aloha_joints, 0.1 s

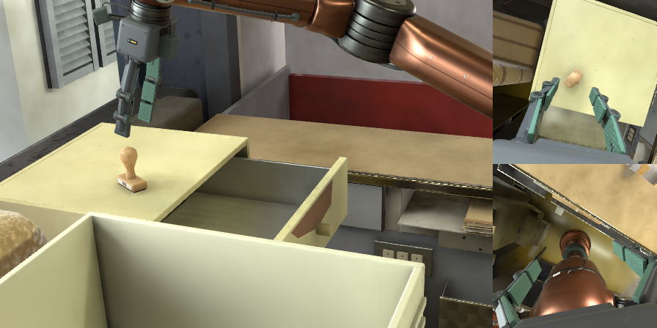R joints 142 61 -101 86 -42 103 -128, 409 -107 1442, 0 0 -100, 0 -100 0, 138. L joints 106 44 95 58 85 92 144, 553 769 1294, 19 19 -96, 71 -70 0, 66. Torso joints 464. Camera -706 1039 1724, 86 -32 -38, -37 -93 -5
[1.849, 0.766, 1.649, 1.005, 1.481, 1.610, 2.514, 0.48, 2.486, 1.061, -1.765, 1.496, -0.732, 1.798, -2.242, 1.00, 0.464]

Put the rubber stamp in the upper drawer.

[1.841, 0.761, 1.658, 1.015, 1.489, 1.599, 2.509, 0.48, 2.486, 1.061, -1.765, 1.495, -0.733, 1.798, -2.242, 1.00, 0.464]
